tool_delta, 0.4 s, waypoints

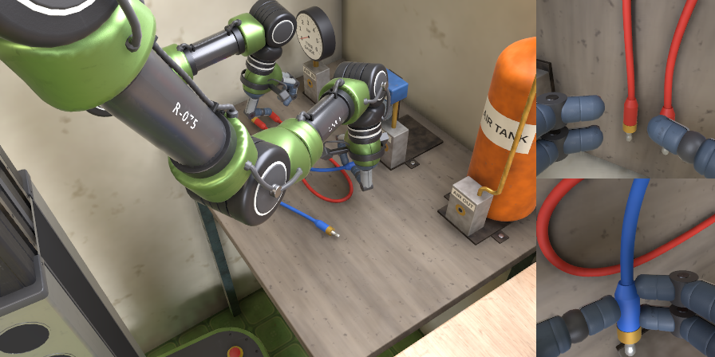R 95 749 733, -11 90 41, -26 -43 87, 8, tips 0 -11 125, 12 14 131, -12 14 131. L -57 723 919, 20 94 29, -81 32 -48, 28, tips 0 23 130, 12 -22 130, -12 -22 130. Base. Camera 794, -8 72 69, 99 11 0

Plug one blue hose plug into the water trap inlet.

R481509502498506478492t500513493i500485491m500485491 L500500501501500500501t500500500i500500500m500500500 B499501500
